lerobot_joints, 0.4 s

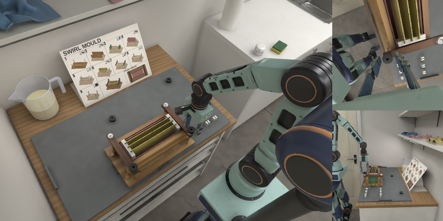R joints -6 2 -4 139 0 39 -86, 322 10 169, 0 0 -100, 100 -4 0, 48. Torso joints 447. Base. Camera 0 470 1052, 42 -39 -82, -60 -80 8
{"j1.pos": -6.4, "j2.pos": 2.0, "j3.pos": -4.2, "j4.pos": 139.3, "j5.pos": -0.1, "j6.pos": 38.8, "j7.pos": -85.6, "grip.pos": 35, "t1.pos": 447.1, "forward.pos": 0.0, "left.pos": 0.0, "turn_left.pos": 0.0}

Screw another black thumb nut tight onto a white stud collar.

{"j1.pos": -6.5, "j2.pos": 2.0, "j3.pos": -4.6, "j4.pos": 139.2, "j5.pos": 0.1, "j6.pos": 38.8, "j7.pos": -70.7, "grip.pos": 0, "t1.pos": 447.1, "forward.pos": 0.0, "left.pos": 0.0, "turn_left.pos": 0.0}
